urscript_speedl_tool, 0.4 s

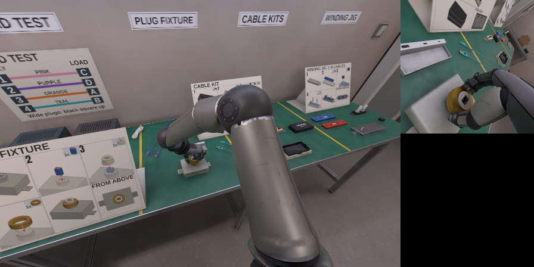R -27 496 417, 0 100 0, 88 0 48, 39, tips 12 14 105, 20 65 105, 5 65 105, -8 34 52. Base. Camera 1356, 0 64 77, 100 0 0

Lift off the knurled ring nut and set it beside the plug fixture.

speedl(in_tool([0.002, 0.002, -0.004, -0.01, 0.01, -1.84]), a=5)
rq_move(180)
set_thumb([0.000, 0.000, 0.000])
set_index([0.000, 0.000, 0.000])
set_middle([0.000, 0.000, 0.000])
set_ring([0.000, 0.000, -0.005])
set_base([0.000, 0.000, 0.000])
